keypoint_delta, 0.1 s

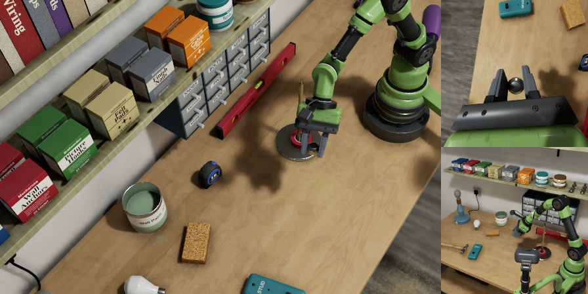R 129 957 709, -19 78 -59, -95 0 31, 29. Camera 1179, -7 79 61, 100 9 0

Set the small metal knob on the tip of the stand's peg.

R489455548494502503506502499
